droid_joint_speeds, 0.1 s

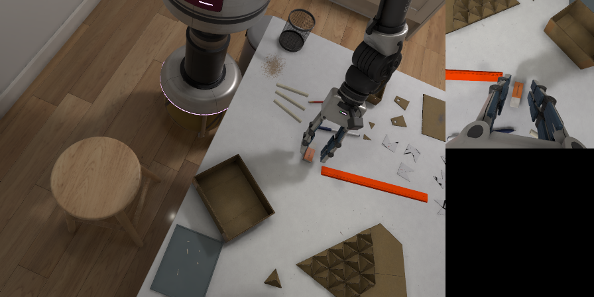R joints -65 69 91 -75 27 -45, 362 446 803, 48 0 -88, 0 -100 0, 46. Torso joints 145. Camera 790 243 1521, -40 -2 -92, -38 91 15

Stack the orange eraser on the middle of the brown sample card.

[0.01, 0.07, -0.05, -0.04, -0.01, 0.05, 0.62, 0.000]
